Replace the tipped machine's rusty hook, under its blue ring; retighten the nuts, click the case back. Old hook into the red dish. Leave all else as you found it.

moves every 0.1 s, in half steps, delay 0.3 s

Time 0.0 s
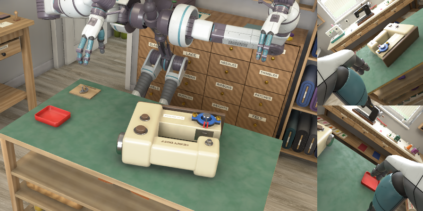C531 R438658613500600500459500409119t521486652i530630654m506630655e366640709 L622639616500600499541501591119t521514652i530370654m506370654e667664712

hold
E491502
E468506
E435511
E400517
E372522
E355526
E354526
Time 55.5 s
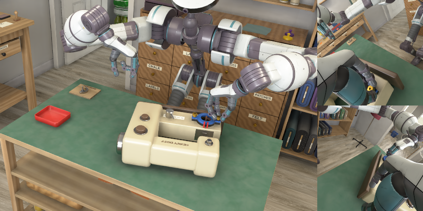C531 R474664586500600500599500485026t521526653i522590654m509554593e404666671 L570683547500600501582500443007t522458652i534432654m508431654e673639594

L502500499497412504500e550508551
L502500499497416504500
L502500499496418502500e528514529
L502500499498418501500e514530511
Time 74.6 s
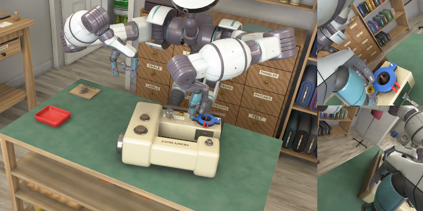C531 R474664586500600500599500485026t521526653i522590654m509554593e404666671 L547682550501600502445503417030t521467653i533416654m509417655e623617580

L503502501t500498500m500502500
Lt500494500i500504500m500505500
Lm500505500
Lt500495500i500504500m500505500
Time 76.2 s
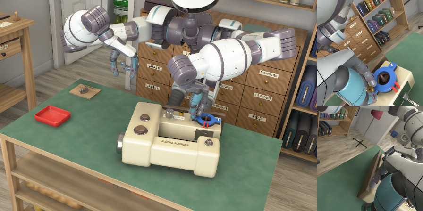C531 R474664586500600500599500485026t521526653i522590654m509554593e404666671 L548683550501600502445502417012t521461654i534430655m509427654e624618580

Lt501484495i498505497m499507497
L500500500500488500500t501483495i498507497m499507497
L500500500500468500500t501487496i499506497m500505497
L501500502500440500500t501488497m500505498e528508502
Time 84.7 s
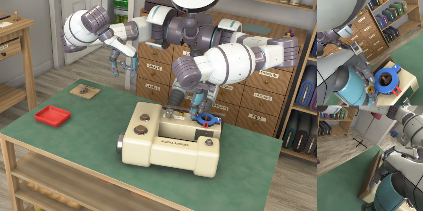C531 R474664586500600500599500485026t521526653i522590654m509554593e404666671 L548682550500600502453502412026t521465654i533419655m509419654e627623578

hold
hold
hold
Lt500498500i500501500
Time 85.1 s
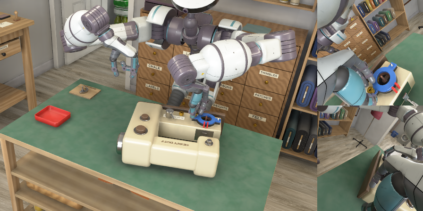C531 R474664586500600500599500485026t521526653i522590654m509554593e404666671 L548682550501600502445502417026t521465654i533419655m509419654e624619579

L500502500t500495500i500505500m500504500
Lt500494500i500505500m500505500
L500502500t500494500i500506500m500505500
Lt500499500i500506500m500505500
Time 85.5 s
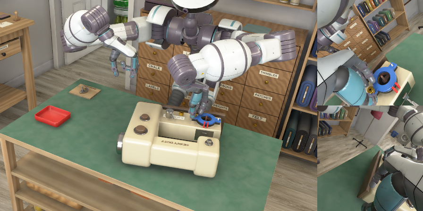C531 R474664586500600500599500485026t521526653i522590654m509554593e404666671 L548682550501600502445502417025t521464654i533420655m509419654e624619579

Lt500500499i500506500m500505500
Li500506500m500505500
Li500506500m500505500
Li500506500m500505500
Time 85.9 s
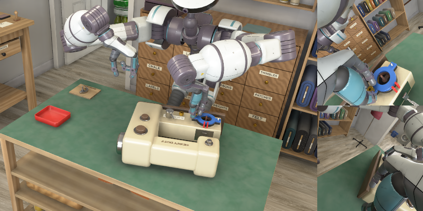C531 R474664586500600500599500485026t521526653i522590654m509554593e404666671 L547682550501600502445502417014t521461654i533427655m509425654e624619579

L500500500500496500500t500495499i500502499m500502499
L499500498500478500500t501489498i499503498m499503498e508498503
L499502498500456500500t502484496i499504497m499505497
L500500500500426500500t501488497i499504498m499504497
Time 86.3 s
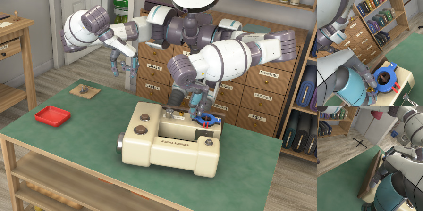C531 R474664586500600500599500485026t521526653i522590654m509554593e404666671 L548682551501600502445502417010t521462653i534433656m509430655e624619579

L502500499500402500500i499506498m500506497e572534506
L502500499499390503500e598556509
L503500501499388503500t501488497i498508498m500507498e612572513
L502500499499386503500t501487496i498508497e620570525
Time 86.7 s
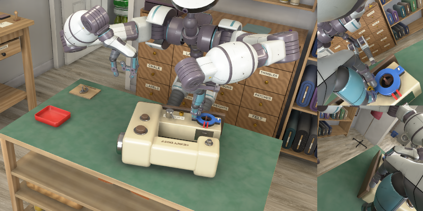C531 R474664586500600500599500485026t521526653i522590654m509554593e404666671 L547683550501600502479502402008t522459653i534432655m509429654e628620580

L502500499501386502500t501486496i498508497m499508497e618562534
L504500498500386504500
L504502498500388504500
L504500498497394504500
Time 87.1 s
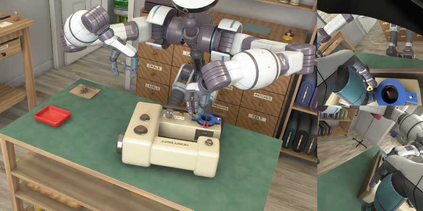C531 R474664586500600500599500485026t521526653i522590654m509554593e404666671 L547683550501600501553500415007t521458653i534433655m509429655e648632582

L502500499497402504500e580492556
L502500499497412504500
L502500499497420504500
L503500496499424503500
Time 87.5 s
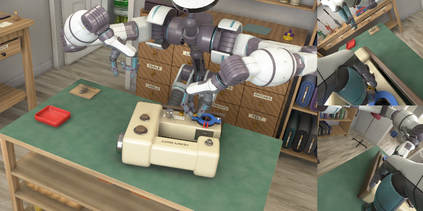C531 R474664586500600500599500485026t521526653i522590654m509554593e404666671 L547683551500600501597500474007t522458653i534432655m509429655e668637591

L504502498498426501500e524496521
L502502499497426499500e516510510
L501500497497426499500e507528496
L503502496497422499500e492534484
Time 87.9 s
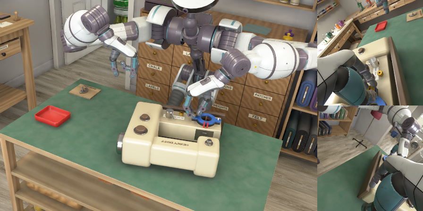C531 R474664586500600500599500485026t521526653i522590654m509554593e404666671 L547683551498600501596501529007t522458653i534432655m509430654e677634599

L503502496497416499500e479538472
L502500499496412497500e457532459
L501502497499404498500
L501502497499396498500
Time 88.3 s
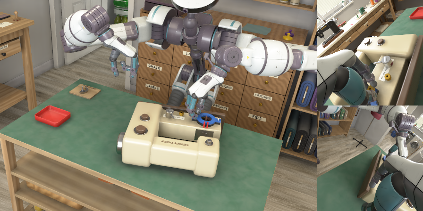C531 R474664586500600500599500485026t521526653i522590654m509554593e404666671 L547683551498600500568501573006t522458653i534432655m509430654e678638599

L501500497498392496500
L501500497498390496500e385460446
L501502497500388496500e382438457
L500502500500388496500e381410473
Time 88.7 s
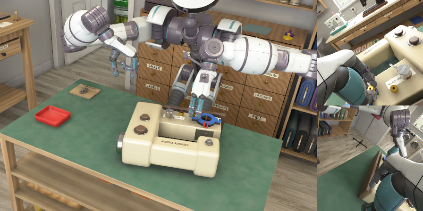C531 R474664586500600500599500485026t521526653i522590654m509554593e404666671 L547683551498600499507501600006t523458653i534432655m509431654e668640590

L502500499502388495500e382396488
L502500499502388495500e390398499
L502500499502386495500e394404508
L502500499500390496500e407422511
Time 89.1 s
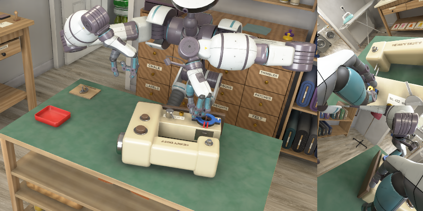C531 R474664586500600500599500485026t521526653i522590654m509554593e404666671 L547683550499600498436501576006t522459653i534433655m509432654e646629582

L502500499501412497500t499485495m500504498e433450509
L502500499501438497500e454462510
L502502499502460499500e456440524
L502500499500478500500e470446524
